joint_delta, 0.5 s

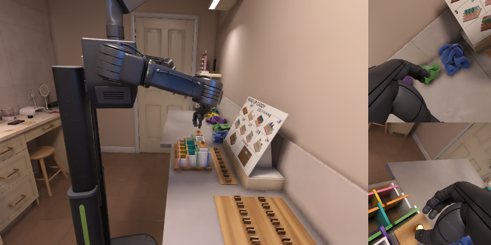R joints 75 2 -97 71 101 -49 -44, 458 159 169, 3 -2 -100, -24 97 -3, 25, tips 13 20 105, 19 58 105, 5 58 106, -8 35 52, -18 33 47. L joints 55 104 -58 133 71 -52 40, 401 379 324, 0 0 -100, -100 0 0, 81, tips 12 10 103, 20 -89 104, 5 -90 105, -9 -34 55, -18 -32 50. Torso joints 935. Base. Camera 146 -783 497, 23 93 -30, 97 -22 4

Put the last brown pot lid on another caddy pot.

R585577508721455493681555t500471499i501529499m500529500r500499503l500500501 L500500500499500500499500t500500500i500500500m500500500r500500500l500500500 B500500500
